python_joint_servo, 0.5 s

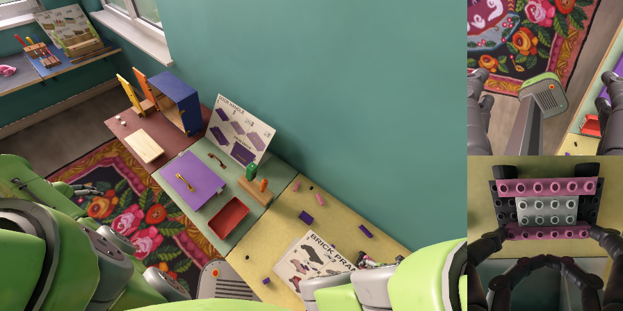R joints 77 -8 29 58 150 96 -156, 159 -550 55, -1 0 -100, -63 -77 1, 88, tips 18 -49 146, 18 55 146, -18 5 139, -18 -5 140. L joints 62 -23 86 47 56 -143 148, 268 552 327, 0 0 -100, 90 -44 0, 126, tips 18 74 147, 18 -74 147, -18 -74 147, -18 74 147. Torso joints 835. Base. Camera 102 8 956, 57 4 -82, 8 -100 0
right.servo_j([1.344, -0.140, 0.511, 1.016, 2.625, 1.669, -2.730])
right.gripper.move(0.088)
right.move_thumb(0.018, -0.049, 0.146)
right.move_index(0.018, 0.055, 0.146)
right.move_middle(-0.018, 0.005, 0.139)
right.move_ring(-0.018, -0.005, 0.140)
left.servo_j([1.082, -0.397, 1.498, 0.825, 0.982, -2.496, 2.585])
left.gripper.move(0.126)
left.move_thumb(0.018, 0.074, 0.147)
left.move_index(0.018, -0.074, 0.147)
left.move_middle(-0.018, -0.074, 0.147)
left.move_ring(-0.018, 0.074, 0.147)
torso.move(0.835)
base.move(0.000, 0.000, 0.000)

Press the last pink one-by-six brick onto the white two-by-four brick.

right.servo_j([1.340, -0.115, 0.487, 0.981, 2.626, 1.656, -2.719])
right.gripper.move(0.074)
right.move_thumb(0.018, -0.005, 0.135)
right.move_index(0.018, -0.009, 0.127)
right.move_middle(-0.018, -0.021, 0.123)
right.move_ring(-0.018, 0.021, 0.122)
left.servo_j([1.080, -0.401, 1.504, 0.826, 0.984, -2.500, 2.589])
